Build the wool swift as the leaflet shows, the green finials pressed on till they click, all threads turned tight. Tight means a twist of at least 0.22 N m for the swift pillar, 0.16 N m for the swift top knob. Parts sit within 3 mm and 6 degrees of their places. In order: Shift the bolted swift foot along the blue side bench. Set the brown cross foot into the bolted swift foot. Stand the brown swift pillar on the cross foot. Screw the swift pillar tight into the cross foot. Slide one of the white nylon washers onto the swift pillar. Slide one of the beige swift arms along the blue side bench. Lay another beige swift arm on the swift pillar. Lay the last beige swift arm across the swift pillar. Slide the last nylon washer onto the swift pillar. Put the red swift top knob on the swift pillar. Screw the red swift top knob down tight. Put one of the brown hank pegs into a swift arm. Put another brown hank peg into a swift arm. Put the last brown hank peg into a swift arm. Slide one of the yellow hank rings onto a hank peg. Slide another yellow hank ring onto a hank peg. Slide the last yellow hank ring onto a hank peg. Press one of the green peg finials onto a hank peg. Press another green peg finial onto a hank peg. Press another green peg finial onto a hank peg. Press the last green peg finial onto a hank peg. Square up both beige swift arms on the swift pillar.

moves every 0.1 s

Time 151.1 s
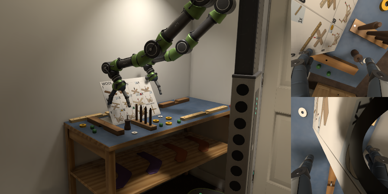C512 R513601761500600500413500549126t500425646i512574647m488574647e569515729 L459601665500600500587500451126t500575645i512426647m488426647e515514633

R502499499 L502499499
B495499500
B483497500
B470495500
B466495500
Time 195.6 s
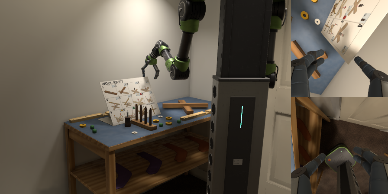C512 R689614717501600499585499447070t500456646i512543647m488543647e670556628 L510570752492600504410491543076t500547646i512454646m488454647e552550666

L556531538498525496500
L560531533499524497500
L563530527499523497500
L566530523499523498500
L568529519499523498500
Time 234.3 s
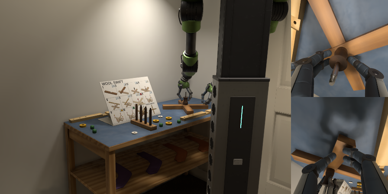C512 R618623776458591499546520413016t500483645i512516647m488515647e664543683 L580617772516599495408517535040t500530646i512472647m488473647e572541685

L499499498500420502500
L499499498500420501500
L499498498499420501500
L499499497499420501500
L500498497499420501500
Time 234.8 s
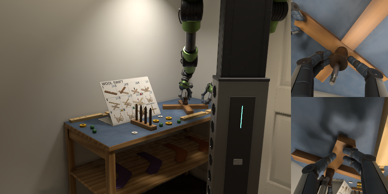C512 R618623776458591499546520413016t500483645i512516647m488515647e664543682 L580618772512599511425517436040t500529646i512472647m488472647e573533695

L501499497499420501500
L501498497499420500500
L501498498499420500500
L501499498499420500500
L502499499499420500500
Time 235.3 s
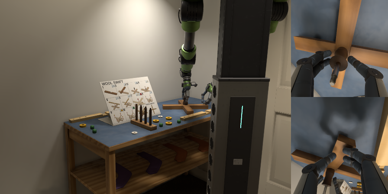C512 R618623776458591499546520413016t500483645i512516647m488515647e664543682 L580617772497599516510517402040t500529646i512472647m488472647e570530699

L502499499499419499500
L502499499499419499500
L502499499500419499500
L501499500500420499500
L501499500500420499500
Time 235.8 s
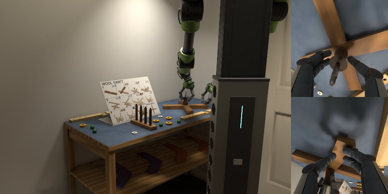C512 R618623776458591499546520413016t500483645i512516647m488515647e664543682 L580617773484599504595517473040t500529646i512472647m488472647e567536693

L501499501500421499500
L501499500501426499500
L501499500501435499500
L501499500501454499500
hold
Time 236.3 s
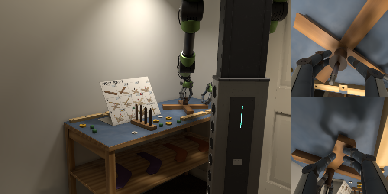C512 R618623776458591499546520413016t500483645i512516647m488515647e664543682 L580617773486599491584516552040t500529646i512472647m488472647e566542684

hold
hold
L501500499
hold
Ri500510504 Lt500495500i500505500m500504500
L500499499500501500500t500487500i500513500m500512500
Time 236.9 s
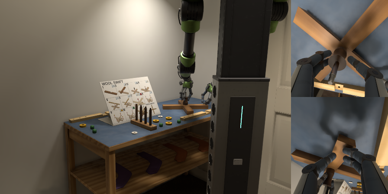C512 R618623776458591499546520413016t500483645i512516647m488515647e664543682 L581617773488599490579516559040t500529646i512472647m488472647e566543683

L500499499500503500500m500512500
L500499499500504500500t500496499i500503499m500503499
L500500499500507500500t500494497i500504498m500504498
Ri500510503 L500501499500516500500t500490495i500507496m500507497
L500501499500529500500i500508497
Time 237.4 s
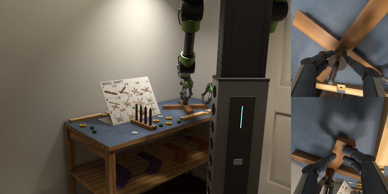C512 R618623776458591499546520413016t500483645i512516647m488515647e664543682 L581617773487599491583516553024t500521645i512480647m488479646e566542683

L500500498500547500500t500490497i500508498m500508498
L500500497500563500500t500490497i500508498
L500501497500573500500
L500501497500578499500
Ri500510502 L500500497499579499500
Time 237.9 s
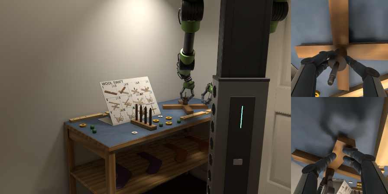C512 R618623776458591499546520413015t500483645i512516647m488515647e664543683 L581618772484599504596517479023t500520645i512480646m488480646e566538690

L499500497499580499500
L499500497499580500500
L498500497499580500500
L498500498499580500500
L498500498499580501500
